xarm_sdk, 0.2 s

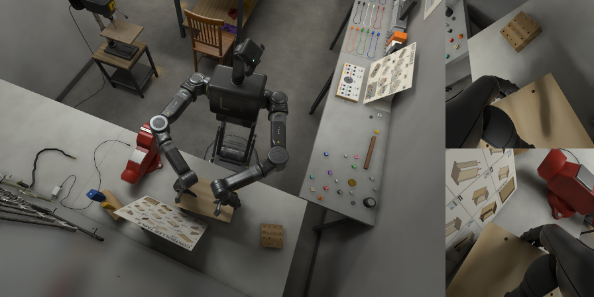R 559 -125 151, 9 32 -94, -8 -94 -33, 96, tips 15 -12 123, 21 104 125, 4 106 125, -12 107 122, -28 104 102. L 562 99 151, 9 -32 -94, 7 -94 33, 96, tips 16 12 123, 21 -104 125, 4 -106 125, -13 -107 122, -28 -104 102. Base. Camera 770 153 1380, -39 -12 -91, -28 96 -1
right.set_servo_cartesian([559.0, -125.1, 151.1, -160.7, -3.5, -6.2])
right.set_gripper_position(850)
right.move_thumb(15.2, -12.0, 122.9)
right.move_index(21.0, 104.0, 124.6)
right.move_middle(3.9, 106.1, 125.2)
right.move_ring(-12.5, 106.8, 121.9)
right.move_little(-27.6, 103.9, 102.5)
left.set_servo_cartesian([562.0, 99.2, 150.9, 160.7, -3.5, 5.6])
left.set_gripper_position(850)
left.move_thumb(15.5, 12.2, 122.6)
left.move_index(20.8, -104.0, 124.6)
left.move_middle(3.8, -106.2, 125.1)
left.move_ring(-12.7, -106.8, 121.5)
left.move_little(-28.1, -104.1, 102.4)
base.move(0.0, 0.0, 0.0)

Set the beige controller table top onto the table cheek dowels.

right.set_servo_cartesian([559.4, -119.2, 151.0, -157.8, -3.7, -6.0])
right.set_gripper_position(759)
right.move_thumb(15.5, -12.3, 123.3)
right.move_index(20.4, 91.0, 127.6)
right.move_middle(3.0, 92.0, 127.1)
right.move_ring(-12.5, 97.7, 123.4)
right.move_little(-27.7, 104.9, 102.2)
left.set_servo_cartesian([560.8, 91.7, 151.8, 158.3, -3.6, 5.8])
left.set_gripper_position(768)
left.move_thumb(15.5, 11.9, 123.3)
left.move_index(20.0, -91.4, 127.6)
left.move_middle(3.8, -93.2, 127.1)
left.move_ring(-13.4, -97.1, 123.8)
left.move_little(-28.0, -103.9, 102.0)
